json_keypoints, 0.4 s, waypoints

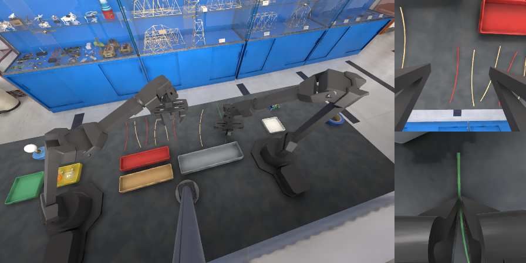R 246 -279 12, 2 -1 -100, 28 96 0, 1. L 289 -2 169, -2 5 -100, 2 100 5, 66. Camera -93 -18 655, 52 -14 -84, -26 -96 0
{"right": {"points": [244.4, -277.6, 132.4, 243.4, -288.9, 12.5, 249.3, -268.6, 12.4]}, "left": {"points": [291.6, -7.9, 288.6, 289.8, 40.8, 170.8, 288.3, -45.1, 166.7]}}

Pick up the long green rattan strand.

{"right": {"points": [237.8, -274.9, 178.2, 238.6, -287.1, 58.4, 238.5, -267.1, 58.0]}, "left": {"points": [276.4, 12.1, 296.2, 288.7, 36.5, 173.5, 265.5, -34.5, 180.0]}}
